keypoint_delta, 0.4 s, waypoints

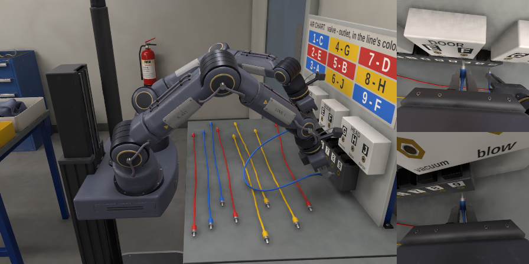R 395 557 909, 50 85 19, 1 21 -98, 14. L 391 437 1031, 50 86 1, 2 0 -100, 14. Base. Camera 639, -1 40 92, 100 3 0

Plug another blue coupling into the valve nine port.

R514501501504500487504494513 L515502500506496515507496488 B500500500
